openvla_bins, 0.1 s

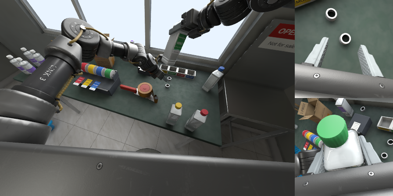R 133 -293 455, -50 -17 85, 87 -8 49, 53. L 113 -146 718, 55 23 80, 52 65 -55, 58. Base. Camera 1424, 0 -56 -83

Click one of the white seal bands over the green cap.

130 118 128 144 133 115 100 131 135 134 132 128 135 135 128 128 128
